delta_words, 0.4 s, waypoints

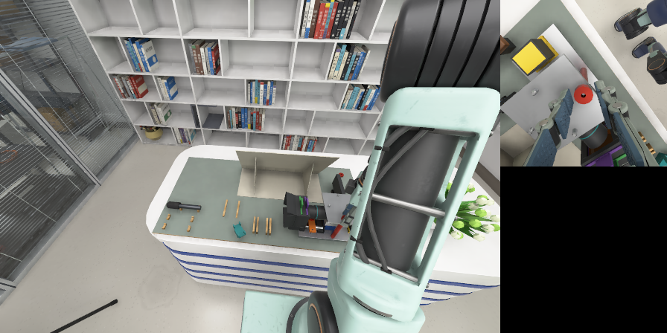R 341 601 339, 0 100 0, -49 0 -87, 35. Base. Camera 787, 0 72 70, 100 0 0

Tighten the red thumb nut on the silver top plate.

R right 0 ccw 48 B500500500
